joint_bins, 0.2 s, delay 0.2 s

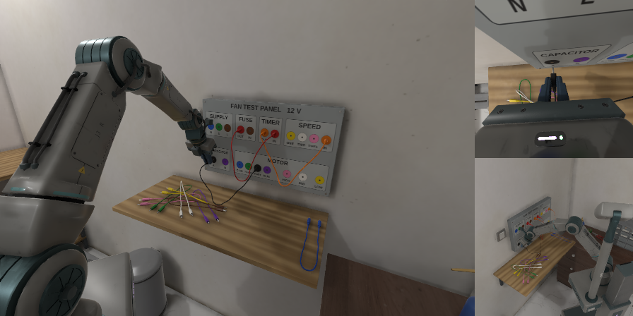R joints -59 37 -9 86 -4 28 17, 495 527 160, 39 32 -86, 62 -78 -1, 10. Torso joints 555. Base. Camera 212 -313 487, 42 84 -34, 90 -44 2

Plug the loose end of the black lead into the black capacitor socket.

130 133 129 118 129 133 126 0 128 128 128 128
